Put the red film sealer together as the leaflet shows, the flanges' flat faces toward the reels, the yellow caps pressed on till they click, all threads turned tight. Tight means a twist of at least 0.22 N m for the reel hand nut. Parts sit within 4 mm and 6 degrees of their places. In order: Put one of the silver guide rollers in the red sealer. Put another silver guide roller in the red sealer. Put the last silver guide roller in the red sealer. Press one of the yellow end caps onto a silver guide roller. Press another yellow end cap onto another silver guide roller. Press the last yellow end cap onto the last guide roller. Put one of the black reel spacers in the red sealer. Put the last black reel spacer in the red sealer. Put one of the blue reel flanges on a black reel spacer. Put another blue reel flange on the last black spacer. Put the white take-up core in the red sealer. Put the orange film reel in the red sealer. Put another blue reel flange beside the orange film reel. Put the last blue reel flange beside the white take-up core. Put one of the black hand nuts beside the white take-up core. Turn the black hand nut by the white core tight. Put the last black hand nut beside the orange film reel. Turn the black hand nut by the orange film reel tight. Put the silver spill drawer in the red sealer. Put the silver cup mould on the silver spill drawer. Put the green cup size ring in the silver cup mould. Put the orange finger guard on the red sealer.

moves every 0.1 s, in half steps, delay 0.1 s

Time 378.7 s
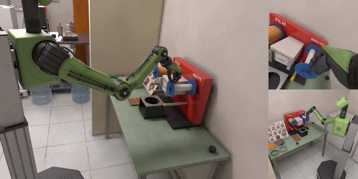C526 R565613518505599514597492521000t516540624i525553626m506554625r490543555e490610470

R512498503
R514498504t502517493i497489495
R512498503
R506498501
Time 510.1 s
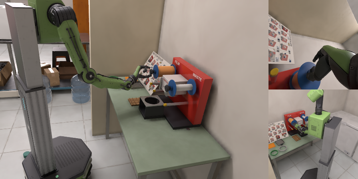C526 R538630587597500525482432571024t519522624i515578626m506543574r490540566e439616523

R514510449500496500500t497495500
R515486447498494499500t495492501
R512464464496494498500
R507454485498494499500i498488499
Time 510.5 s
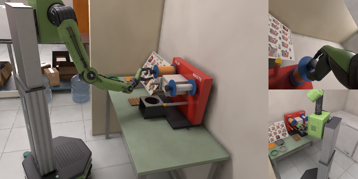C526 R540627578596500529478433571033t516516625i515586626m506543574r490540566e441614515

R498458510i499489499
R492470536500502500500i500497500
R486492551502506501500i501501501
R483516552504506502500
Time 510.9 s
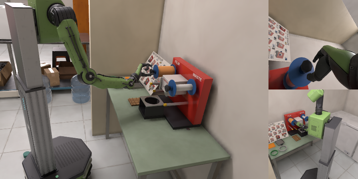C526 R539621583596500528479433571033t511512625i515577625m506543574r490540566e439615515

R488534536504506502500i500501500
R494546517504504502500t510511500
R500544496t508513500
R509530467500500500500t503506500
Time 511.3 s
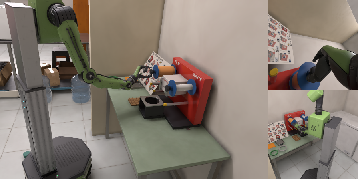C526 R538630587597500525482431570029t516516624i515578625m506543574r490540566e439616523

R514508449498496499500t499500500
R516484450498494499500t498498500
R511466466496494498500
R507456485496496498500i499489500
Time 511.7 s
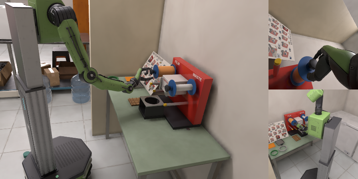C526 R540627578596500529478433571033t515516624i515585626m506543574r490540566e441614515

R499458508i500490499
R492468536502500501500i500496500
R486490551504504502500i500501500
R484516550504506502500
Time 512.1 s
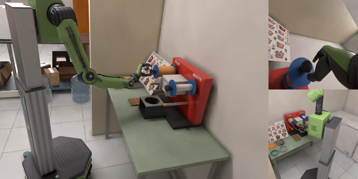C526 R539621583596500528479433571033t511511624i515576625m506543574r490540566e439615516

R488536536504506502500i500502500
R494548517t510510501
R500542496502502501500t509513500
R509530467500500500500t503506500
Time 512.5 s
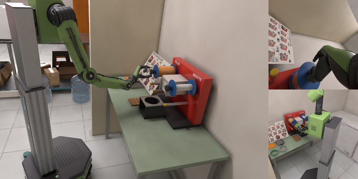C526 R538630587597500525482431570030t516516624i515578625m506543574r490540566e439616523

R514510449498498499500t499500500
R516484450498494499500
R511464466496494498500t498498500
R507456485496496498500i499489500
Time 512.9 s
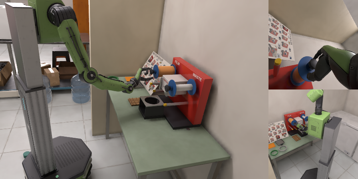C526 R540627578596500529478433571033t515516624i515585625m506543574r490540566e441614515

R499458508i500490500
R491468535502500501500i500496500
R486490551504504502500i500501500
R486516551504506502500
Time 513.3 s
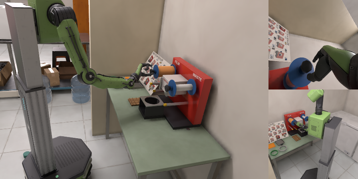C526 R539621583596500528479433571033t511512624i515576625m506543574r490540566e439615516

R488536536504506502500t504504500
R494548517504504502500t511510501
R502544496t509513500
R509530467500500500500t503506500
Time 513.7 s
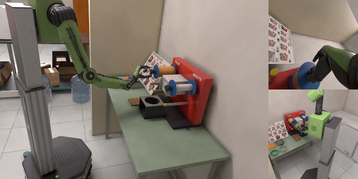C526 R538630587597500525482431570030t516516624i515578625m506543574r490540566e439616523

R512508448498496499500t499500500
R514482449496494498500
R511464466496494498500t498498500
R507456485498494499500i498490500
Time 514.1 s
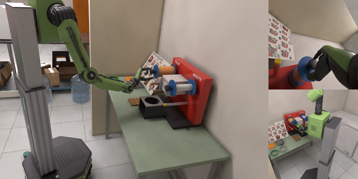C526 R540627578596500529478433571033t516516624i515585626m506543574r490540566e441614515

R499468506i499490499
R494498528502504501500i500496500
R491522535502506501500i500501500
R494516524
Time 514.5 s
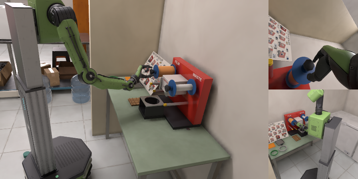C526 R539626582596500528480432571029t515516624i515577625m506543574r490540566e440615517

Ri500502500
R499500497
hold
hold
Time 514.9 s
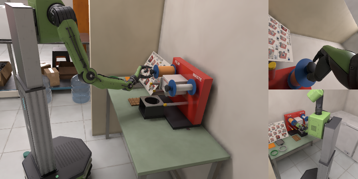C526 R539626582596500527480432571030t515516624i515578625m506543574r490540566e439615518

hold
R499500502
hold
hold
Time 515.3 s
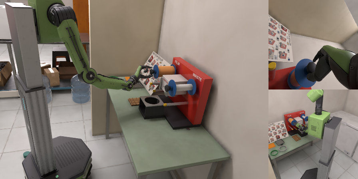C526 R539626583596500527480432571030t515516624i515578625m506543574r490540566e439615518

Rt500505500i500495500
hold
Rt500505500i500495500
Rt500499500i500495500
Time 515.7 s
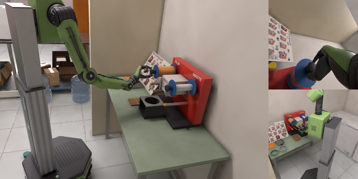C526 R539626583596500527480432571025t515519625i515574625m507543574r490540566e439615518

Ri500495500
Rt500502500i500498500
Rt501509499i501493499m500500499r500500499
Rt501516497i502487497m500500497r500500497
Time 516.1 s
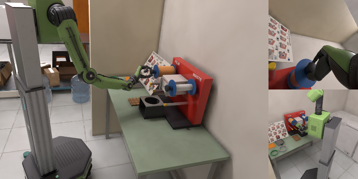C526 R539626583596500527480432571023t515519625i515571626m507543574r490540566e439615518

Rt501518496i502483495m500500497
Rm500500497r500500497
Rt501518496i502482495m500500497r500500497
Rm500500497r500500497
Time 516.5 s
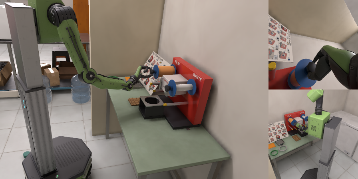C526 R539626583596500527480432571022t514520624i515570625m507543570r490540562e439615518

Rt502519496m500500497r500500497
hold
Rm500500497r500501497
hold
hold
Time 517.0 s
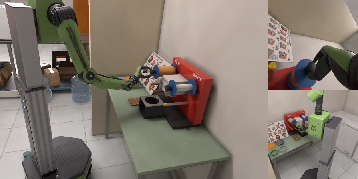C526 R539626583596500527480432571022t515520624i515570625m507543566r490541558e439615518

Rm500501498r500501499
hold
hold
Rm500501499r500501499
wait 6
Rt501513498i502488497m500500501r500500501
Rt500498500i500502500m500500502r500499502
Rt499495500i501505500m500500503
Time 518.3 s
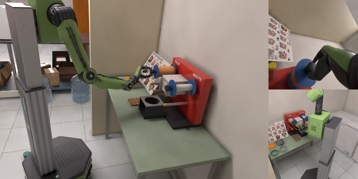C526 R539626583596500527480432571024t515519624i515571625m507545564r490543557e439615518

Rt493497500i506503500r500499502
Rt486501500i514499500m500500502r500500502
R500500500t483506500i517494500m500500502r500500502
Rt487509500i513492500
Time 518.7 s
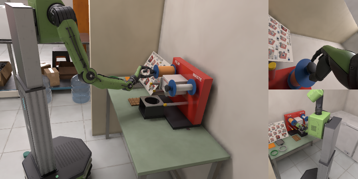C526 R539626583596500527480432571025t501518625i529571625m507545567r490542559e439615518

Rt496511500i503490499r500500501
Rt507515500i495486497m500500501r500500501
Rt513518499i491483495
Rt515512500i491486496r500500501
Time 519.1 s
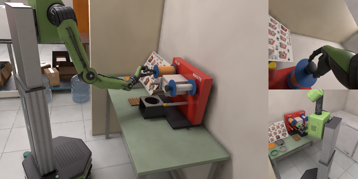C526 R539626582596500527480432571011t497528625i533563625m507545568r490542560e439615518

Rt515512499m500500501
R500500500t515512499i491486495
Rt515514497i491486494
Rt515515497i491485494
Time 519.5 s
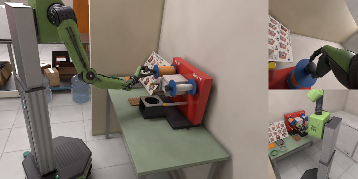C526 R539626582596500527480432571017t502524625i528566626m507545569r490542561e439615518

Rt515516496i492485494
Rt514518495i493483494
Rt513519495
Ri497482495r500500501
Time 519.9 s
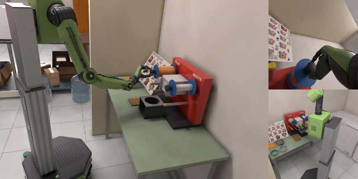C526 R539626582596500527480432571022t513520625i517570625m507545569r490542561e439615518

Rt502500499i497501500
Rt500497499i499504500
Rt499496500i500504500
Rt495497500i504502500
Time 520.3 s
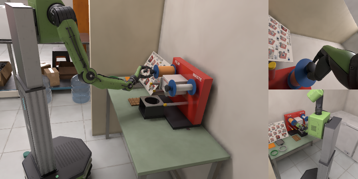C526 R539626582596500527480432571027t515517624i515574625m507545569r490542562e439615518

Rt488500500i511499500
Rt483505500i516495500
Rt484508500i516492500
Rt493510500i508491499
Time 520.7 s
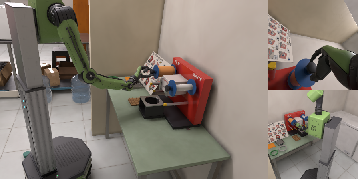C526 R539626582596500527480432571022t497520625i532570626m507545569r490542562e439615518

Rt504514500i498487498
Rt511517499i491483496
Rt512517498i490483495m500500501
Rt515512499i491486495
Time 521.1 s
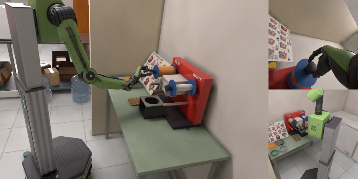C526 R539626582596500527480432571011t497528625i533563625m507545569r490542562e439615518

hold
Rt516512498i491486494
Rt516514497i491486494
Rt515515496i490485494
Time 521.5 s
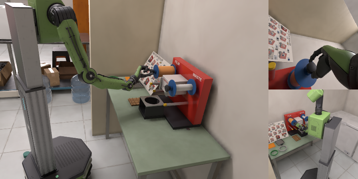C526 R539626582596500527480432571018t504523625i527566625m507545570r490542562e439615518

Rt514517496i492484494
Rt513518495i494483494
Rt511520495i496482495
hold
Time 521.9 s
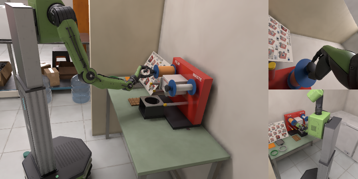C526 R539626582596500527480432571022t514520625i517570625m507545570r490542562e439615518

Rt501498500i498502500
Rt499495499i500504499
Rt496496499i502504499
Rt490498500i508501500
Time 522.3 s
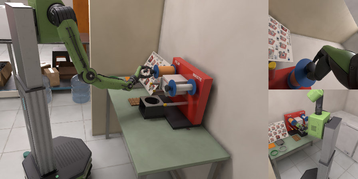C526 R539626582596500527480432571028t515516624i515574625m507545570r490542562e439615518

Rt484503500i514497500
Rt483507500i517493500
Rt488509500i511491500
Rt499512500i502489499
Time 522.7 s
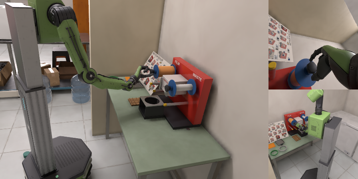C526 R539626582596500527480432571020t495521625i534568625m507545570r490542562e439615518

Rt509516500i493485497
Rt513518498i490483495
Rt515512500i491486496
Rt515511499i492486495
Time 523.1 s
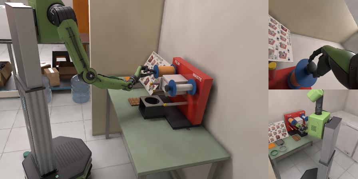C526 R539626582596500527480432571012t498527625i531564625m507545570r490542562e439615518

Rt516512499i492486495
Rt515514497i491486494
Rt515515496i491485494
Rt515516496i492484494
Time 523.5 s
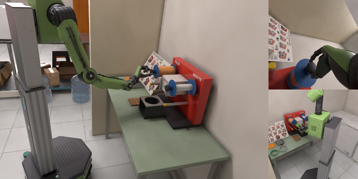C526 R539626582596500527480432571019t505522625i525567625m507545570r490542562e439615518

Rt514518495i493483494
Rt512519495i494483494
Rt510520495
Rt502499499i498501500
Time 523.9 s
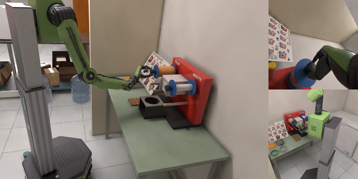C526 R539626582596500527480432571022t514520625i516570625m507545570r490542562e439615518

Rt500496499i500504500
Rt499496500i501504500
Rt494497500i505502500
Rt487501500i512498500
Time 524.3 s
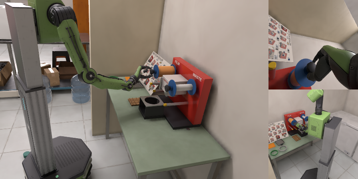C526 R539626582596500527480432571029t513516624i517574625m507545570r490542562e439615518

Rt482506500i516494500
Rt484508500i514492500
Rt494510500i506491499
Rt506515500i497487498
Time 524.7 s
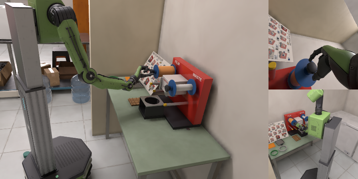C526 R539626582596500527480432571017t494523624i534566625m507545570r490542562e439615518

Rt513518499i491483495
Rt515512500i491485496
hold
Rt515512499i491486495
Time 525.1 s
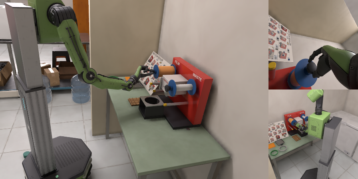C526 R539626582596500527480432571013t499526625i532563625m507545570r490542562e439615518

Rt515513498i490486494
Rt516514497
Rt516515496i492485494
Rt515517495i492484494
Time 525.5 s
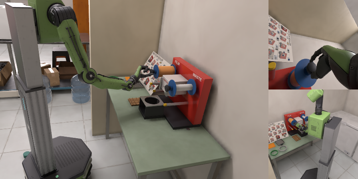C526 R539626582596500527480432571019t505522625i525567626m507545570r490542562e439615518

Rt514518495
Rt512519495i495482494
Rt505499500i496501500
Rt503497500i498503500
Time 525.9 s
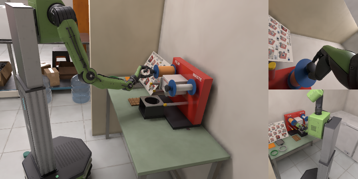C526 R539626582596500527480432571023t513520625i516570625m507545570r490542562e439615517

Rt502496500i499505500
Rt497497500i502503500
Rt490499500i509500500
Rt484504500i516495500
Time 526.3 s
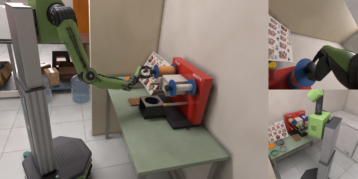C526 R539626582596500527480432571029t510516625i519574626m507545570r490542562e439615518

Rt483508500i516492500
Rt490509499i509491499
Rt501512500i499489498
Rt510517499i492484496
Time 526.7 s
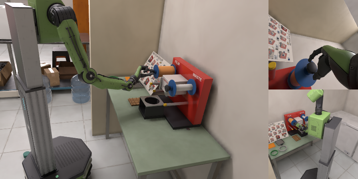C526 R539626582596500527480432571014t495526624i534564625m507545570r490542562e439615518

Rt513518499i490483495
Rt515512500i492486496
Rt516511499i492486495
Rt516512498i491486494
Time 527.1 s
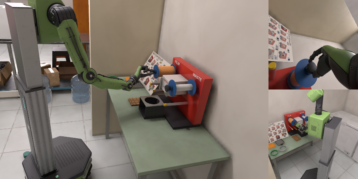C526 R539626582596500527480432571012t498527625i531564625m507545570r490542562e439615518

Rt517512497
Rt517513497i491485494
Rt517515496i491485494
Rt517516496i492484494
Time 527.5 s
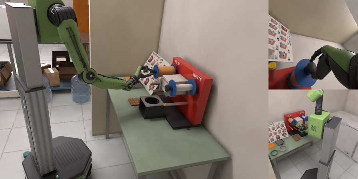C526 R539626582596500527480433571018t503523624i524568625m507545570r490542562e439615517

Rt516517496i494483494
Rt515518496i496482495
R503502499t509497501i496502500
R501504503t506494500i498506500
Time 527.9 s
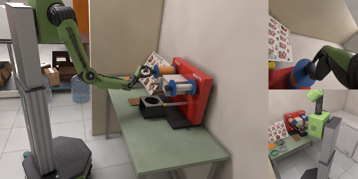C526 R539625582596499527479433571021t510521624i515570625m507545570r490542562e439615517

Rt503494500i500505500
R503502503t494497500i506502500
Rt487502500i514497500
Rt483507500i517493500
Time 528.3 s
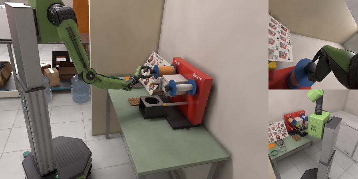C526 R539626582596500527480432571028t507516624i522574625m507545570r490542562e439615518

Rt487509500i513491500
Rt497511500i504490499
Rt507515500i494486497
Rt513518499i490483495
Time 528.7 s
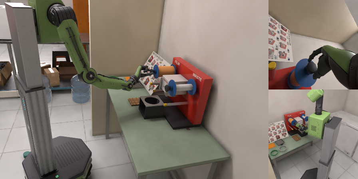C526 R539626582596500527480432571012t496527625i533563625m507545570r490542562e439615518

Rt515512500i491485496
hold
Rt514510499i492486495
Rt515511499
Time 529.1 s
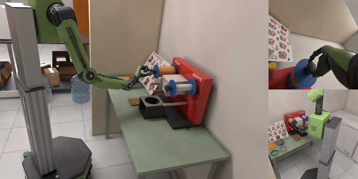C526 R539626582596500527480432571011t498528624i531564626m507545570r490542562e439615518

Ri492486494
Rt516511499i492486494
Ri492486494
Rt516512498
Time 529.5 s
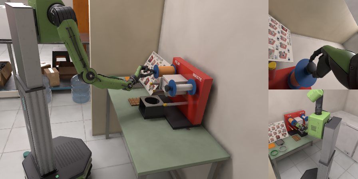C526 R539626582596500527480433571013t499527624i529565625m507545570r490542562e439615517

hold
Rt504496501i498502500
Rt502493501i499504500
Rt501493501i500504500
Rt498497500i502501500
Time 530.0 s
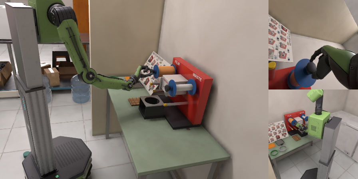C526 R539626582596500527480433571021t501521624i527570625m507545570r490542562e439615517

Rt496501500i505499500
Rt494504500i506496500
Rt494505500i506496500
Rt498506500i501494499
